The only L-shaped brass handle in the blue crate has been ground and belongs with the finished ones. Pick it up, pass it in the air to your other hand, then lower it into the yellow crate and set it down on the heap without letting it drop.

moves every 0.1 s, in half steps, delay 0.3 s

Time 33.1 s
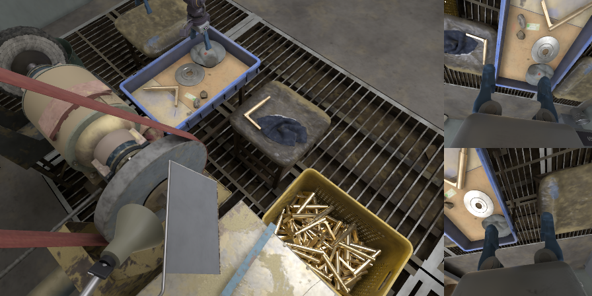C563 R405692526500600500430500572072e407615585 L472684459500600500430500572072e478611518

hold
B501503500
B505513500
B510525500
B516538500
B520548500
B522555500
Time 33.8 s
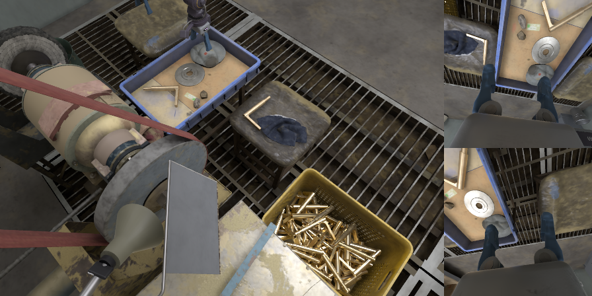C563 R406693524500600500431500572072e407615583 L473684457500600500430500572072e479611516

B523559500
B524560500
B524558500
B522553500
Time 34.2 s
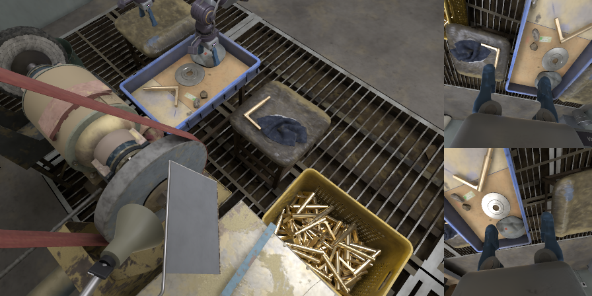C563 R415692503500600500430500572072e415615564 L481684436500600500430500572072e486611498

B518545500
B514535500
B509523500
B504510500
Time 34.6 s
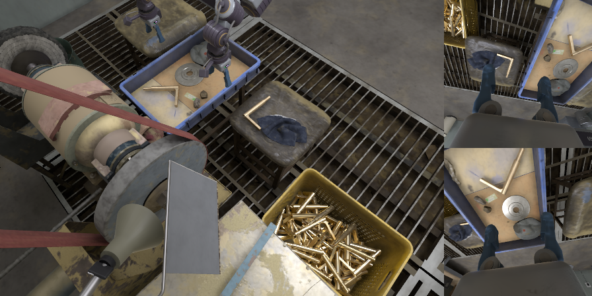C563 R425692479500600500430500572072e425615540 L491684412500600500430500572072e496611473

hold
hold
hold
hold
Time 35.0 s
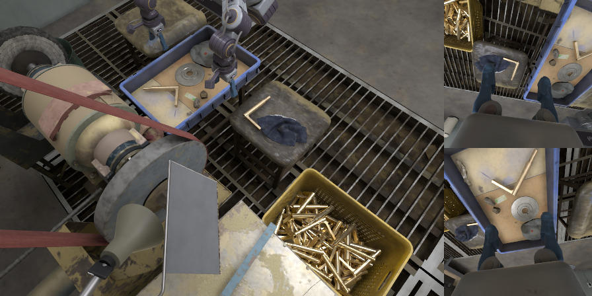C563 R428692470500600500430500572072e429615529 L495683403500600500430500572072e500611463

hold
hold
hold
R499518498500508500500
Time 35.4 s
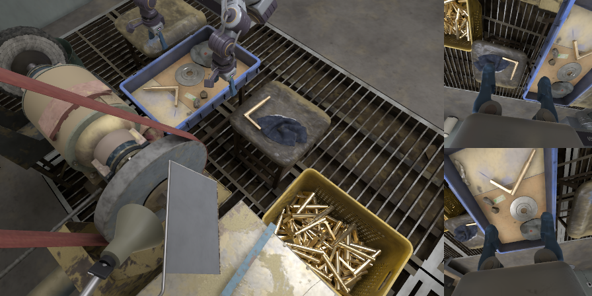C563 R428692471500600500430500572072e429615530 L494684404500600500430500572072e500611463

R497538495500516500500
R494562494500528500500
R491576494500538500500
R490586492500544500500
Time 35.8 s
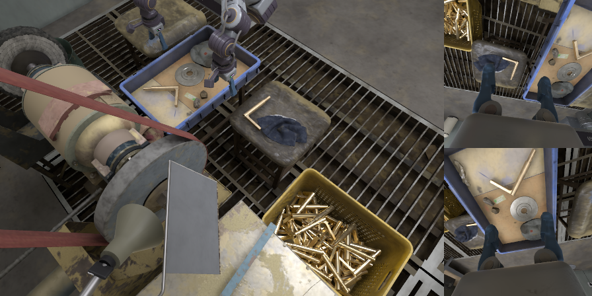C563 R428694471500600500432500573072e429615530 L494684404500600500430500572072e500611463

R490588492500546500500
R493590493498546501500
R494590494498546501500
R495592496498546501500
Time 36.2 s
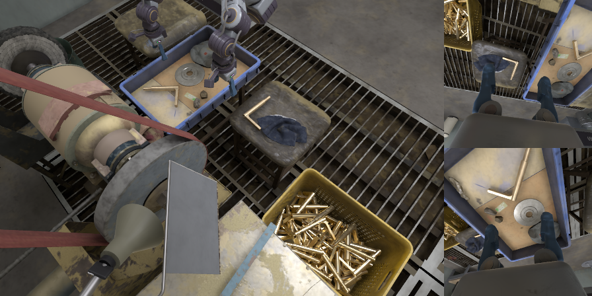C563 R426706470500600501449499586072e425621525 L494684404500600500430500572072e500611463

R495592496498546501500
R495590496498546501500
R496588498497544499500
R499580498497536499500
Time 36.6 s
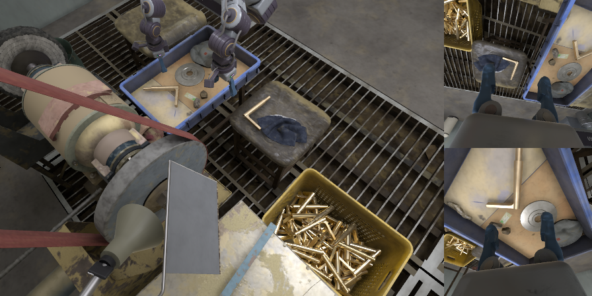C563 R425721469500600501473499596072e421630519 L494684404500600500430500572072e500611463

R500568500500526500500
R500544500500516500500
hold
R499508498
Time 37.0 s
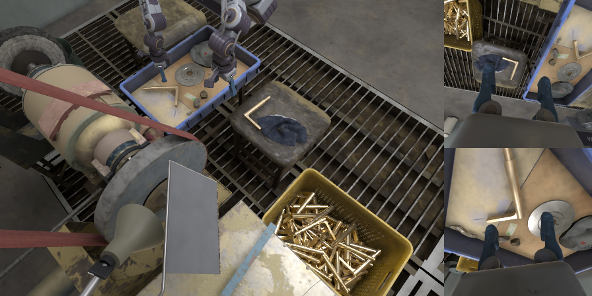C563 R425735469500600500496500600072e418640514 L494684404500600500430500572072e500611463

hold
hold
R500500500
R500510500500500500474
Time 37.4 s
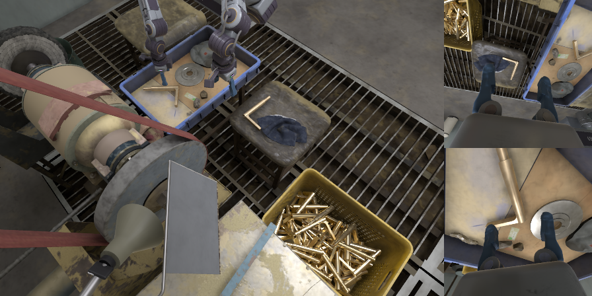C563 R425740469500600500501500600072e417644513 L494684404500600500430500572072e500611463

R500530500
R502554499
R502576499
R502582499
R502576499
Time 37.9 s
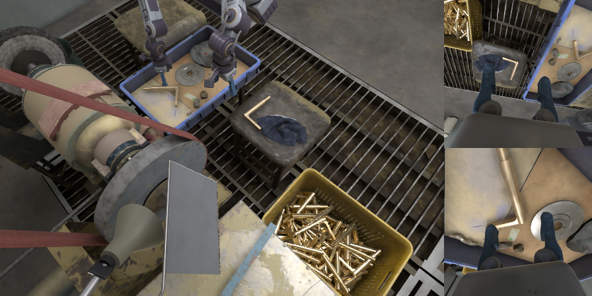C563 R425741468500600500501500600070e417646512 L494684404500600500430500572072e500611463

R500560500
R500542500
R500524500
R500512500
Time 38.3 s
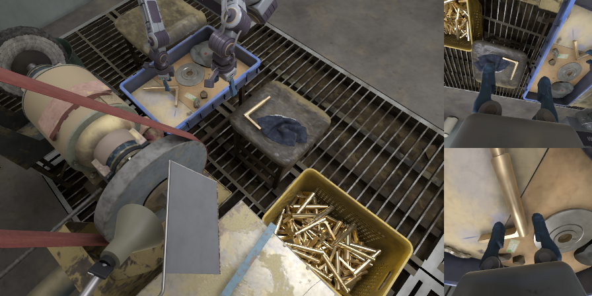C563 R425754468500600501501499600046e418655509 L494684404500600500430500572072e500611463

hold
R500502500
R500500500500500500460
R500500500500500500460
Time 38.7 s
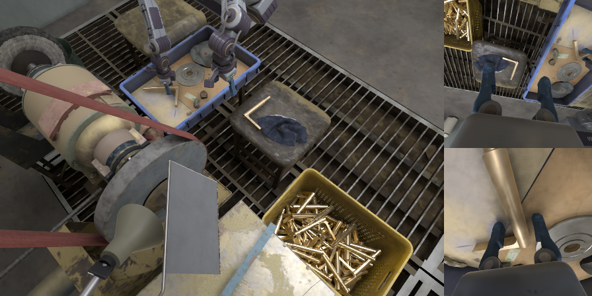C563 R425759468500600500501500600046e418659508 L494684404500600500430500572072e500611463

R500500500500500500460
R500500500500500500460
R500500500500500500466
hold
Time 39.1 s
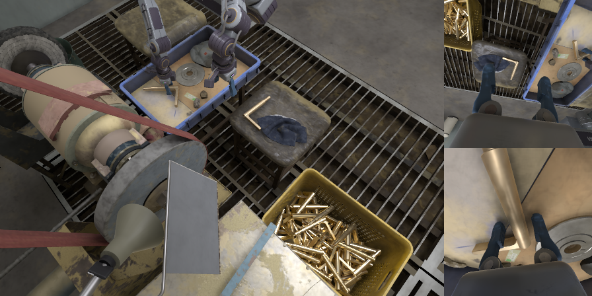C563 R425759468500600500501500600042e418659508 L494684404500600500430500572072e500611463

hold
hold
hold
hold
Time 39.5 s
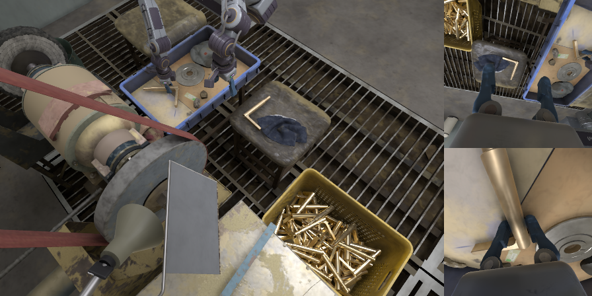C563 R425759468500600500501500600024e418660508 L494684404500600500430500572072e500611463

R500488500 L490502511507496503500
R500472500 L479506523516494506500
R502440499496500498500 L468508535528488511500
R501414497491500494500 L460510542536486515497
R501404497483500485500 L455510545541484516500
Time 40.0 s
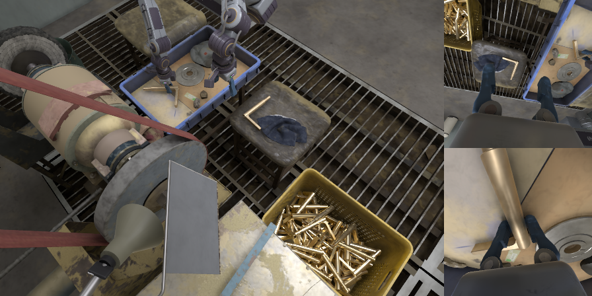C563 R425759468500600500501500600024e418659508 L494684405500600501430499571072e500611463

R503404498474500474500 L453510549542484518495
R506412498466500469500 L451510550544482517500
R509420499464500466500 L452510552544482517500
R509426499463500464500 L453510549544482517500
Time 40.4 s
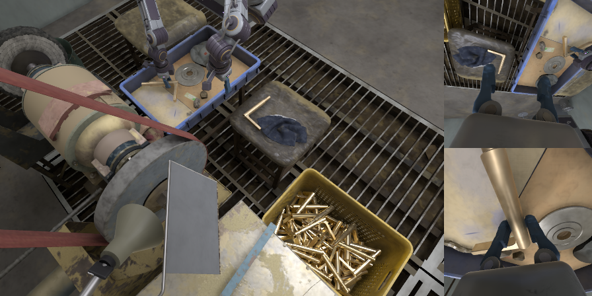C563 R425748468504600496501504600024e415651512 L488685411492598518426482565069e507611457

R510430496463500464500 L455510548545482519497
R509430499460500464500 L454510546543482520500
R509430499461502465500 L452508547543482520500
R510428501460502464500 L453508549544482517500
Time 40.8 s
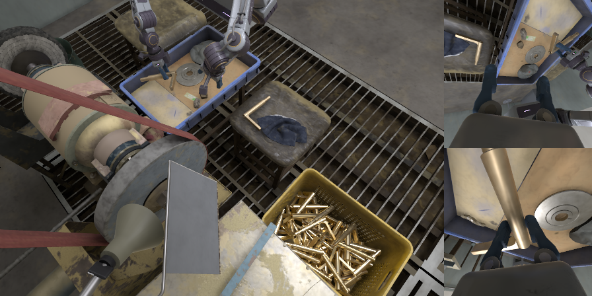C563 R427736469522595478503522598024e404644526 L480687419481590540423461550067e516613448

R510428501463500464500 L453508549544482517496
R510430501463500464500 L454508546545482519500
R509430504463500464500 L454508546545480519500
R510430505461500465500 L452508545545480519500
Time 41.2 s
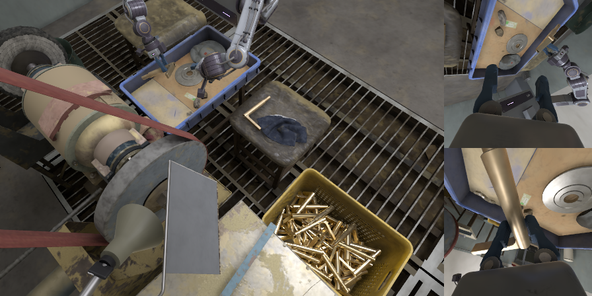C563 R429725469540582459510541591024e395644540 L473689427467575557424443531064e523618439

R512430507461500465500 L454508546544480517497
R512430507461500465500 L454508543542482518500
R512430507463500464500e487548558 L454506543542482518500
R512430507463500464500e490548551 L454506543545482519500
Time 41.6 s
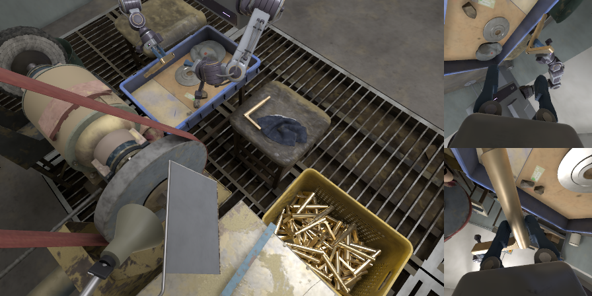C563 R431714469555562444520555581024e390649553 L465690435454555570428431507060e527626432

R510430508463500464500 L454508543545480519497
R511430510463500464500 L454508543545480519500
R510432508461500465500 L455508541542480518500
R507440507467500471500 L460508537537484514500
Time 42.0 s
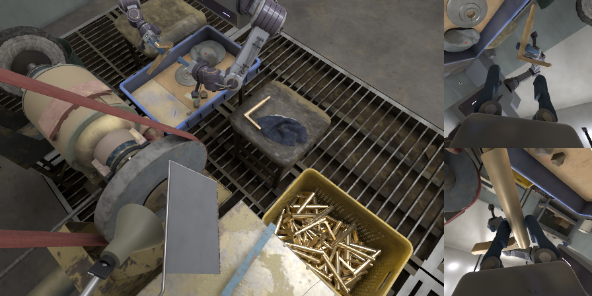C563 R433702470565537433532566568024e388656562 L457691442443532575435426483057e528635426

R503450505473502477500 L467506530529486512500
R502468503 L479504518519492507500
L489502509509494504497
R502494499496500498500
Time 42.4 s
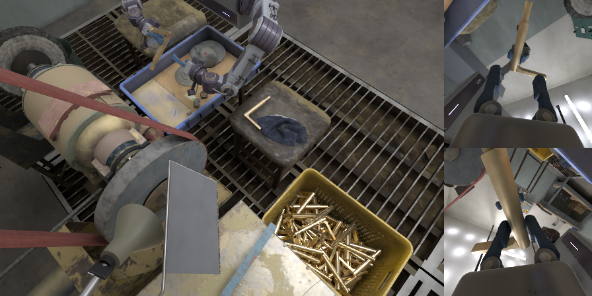C563 R435691472570509429546571554024e387662567 L450692449433508574446427459054e526646421

hold
L500502500500500500500
hold
hold
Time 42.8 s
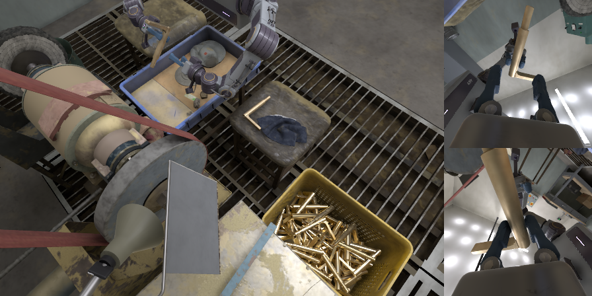C563 R435688472569500428551571549024e387664569 L447693452430500572450429451051e524650420

hold
L485500514
L468500532
L447500555
L433500569503498501500
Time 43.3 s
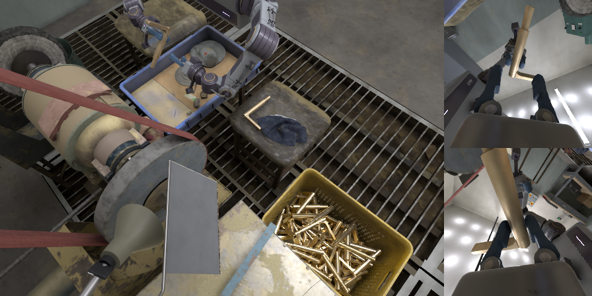C563 R435688472569500428551571549024e387664568 L447693452430500572450429451051e524650420

L429500574
L432500572e426500521
L443500560e437498521
L455498548e451502517
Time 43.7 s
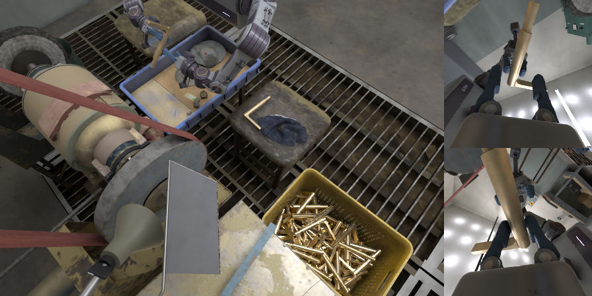C563 R435688472569500428551571549024e387664568 L439693460430500572450429450051e518650421

L467498533
L476500522
L487500513
hold
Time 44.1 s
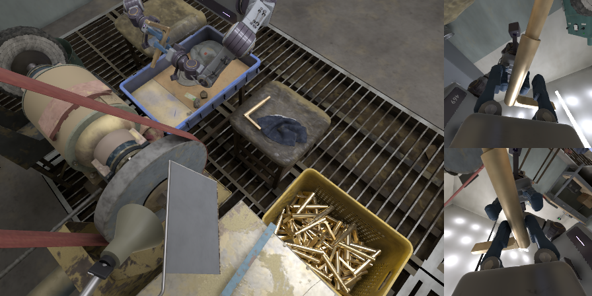C563 R435688472569500428551571549024e387664568 L430693470430499571450429450051e507651424

hold
L499498498500500500460
L499500498500500500460
L499500498500500500460
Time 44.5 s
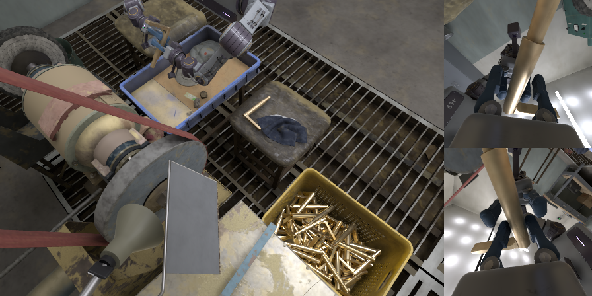C563 R435688472569500428551571549024e387664568 L427693473430499571450429450051e504651425

hold
L500500500500500500460
L500500500500500500463
hold
hold
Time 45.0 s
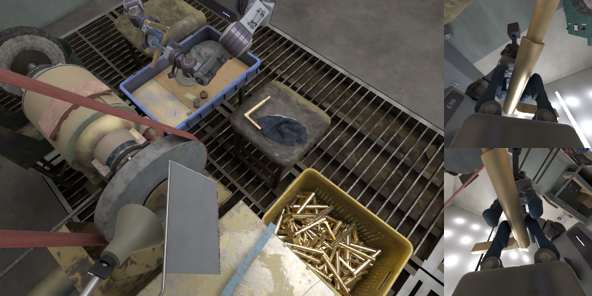C563 R435688472569500428551571549024e387664568 L427693472430499571450429450037e504651425

hold
hold
hold
hold
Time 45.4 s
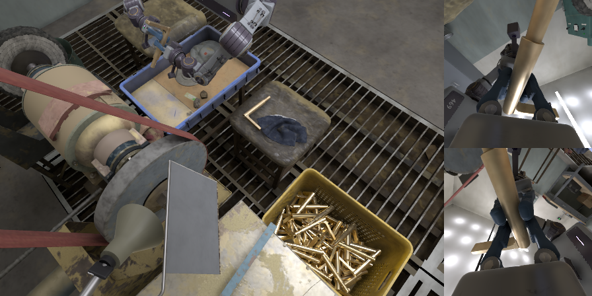C563 R435688472569500428551571549024e387664568 L427693472430499571450429450019e504651425

R497498499500500500520
hold
hold
L499496498498500501500
hold
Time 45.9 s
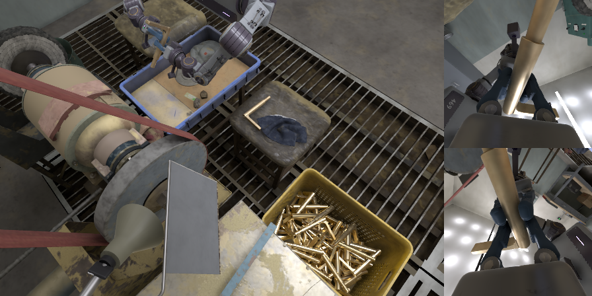C563 R435688472569500428551571549026e387664568 L427693472430499571450430450019e504651425

hold
R498502504504498502522 L509496492
R489502512509498506500 L524498475496500498500
R483504518516496511500 L541502460490502492500
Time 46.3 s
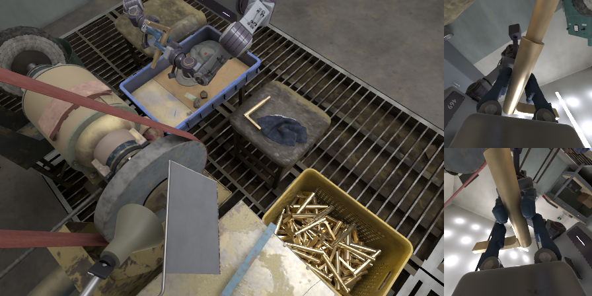C563 R435687472569500428551571549044e387664568 L427693472430500571450429450019e504651425

R481504519527496516500 L552506451478504483500
R481504519535494521500 L557508447471506476500
R481506519538494523500 L558510446464506473500
R480506520539492525500 L559512448463506471500
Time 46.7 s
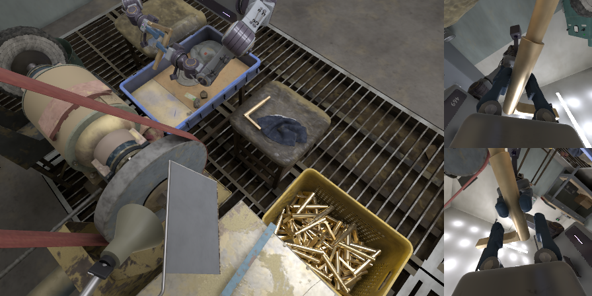C563 R433688474570505429548570552055e387663570 L431693469430502571449429452019e507650424

R481506522541492524500 L560512450463506471500
R481504522541492524500 L560514450462506470500
R479504523541494524500 L560516450462508470500
R479506523539494525500 L562516449462508470500
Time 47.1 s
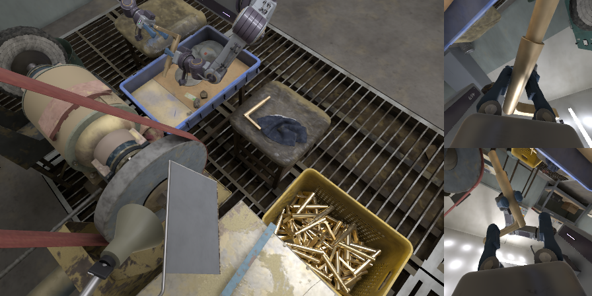C563 R430689477571527434538564567066e389655573 L440695461434524571438429466019e515638426

R479506523539492525500 L563516450463508471500
R481504522539492525500 L565518449463506471500
R481504522541492524500 L565518449462506470500
R480504520538494523500 L565518449462506470500
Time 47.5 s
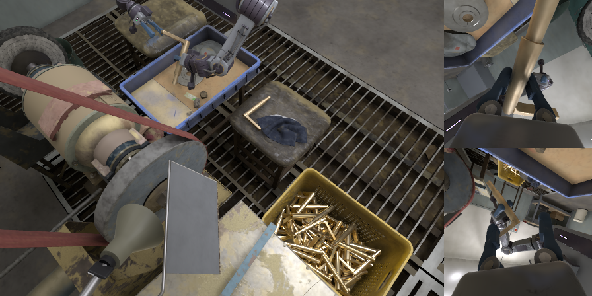C563 R427690481568549446528551581066e391646572 L450698453442549565426435484019e520626432

R482502516532494520500 L566518451462506470500
R487502513523496514500 L567520453462506470500
L569520452462506470500e468466561
L564518455464506473500
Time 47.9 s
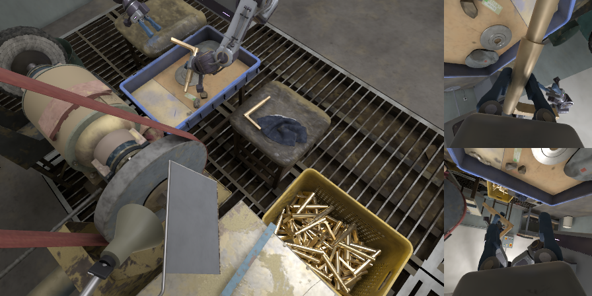C563 R424691485562568461519535592066e394637567 L461702445454571554416446500019e520618440

L557516459470506479500
L542510469480504484500
L526504481489502490500
hold
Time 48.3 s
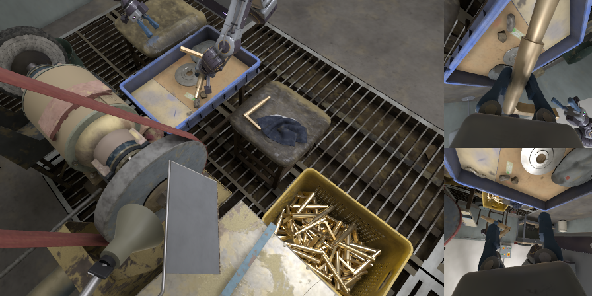C563 R422691487558575469515527595066e396633565 L472705438469587538409462513019e515612450

hold
hold
hold
hold
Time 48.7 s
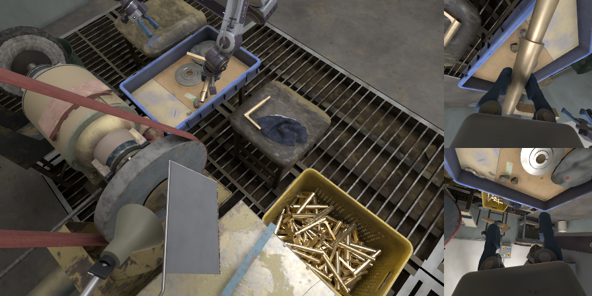C563 R422691486558575470515527595066e396633564 L477707434476592531406469517019e513611453

hold
L499494498
hold
hold
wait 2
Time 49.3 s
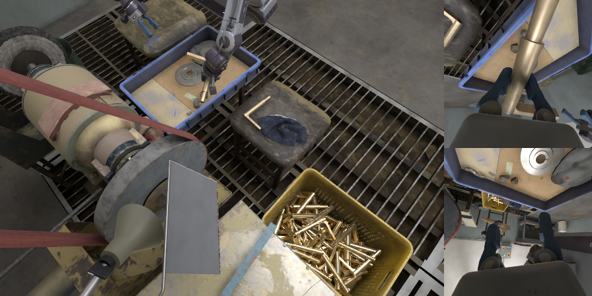C563 R422691487558575470515527595066e396633564 L477707434476592530406470517019e513611453

B500503500
B500508500
B500515500
B500522500
B500529500
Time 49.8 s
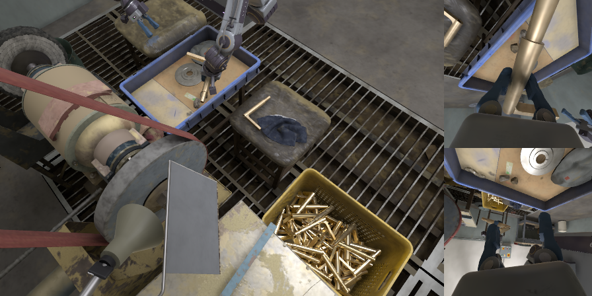C563 R422691486558575470515527595066e396633564 L477707434476592531406470517019e513611453

B500535500
B500540500
B500545500
B500550500
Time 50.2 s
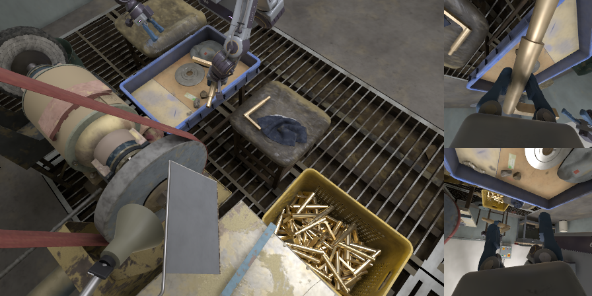C563 R429691479558575470515527595066e402633558 L484707427476592530406470517019e519611447

B500556500
B500560500
B500564500
B500567500
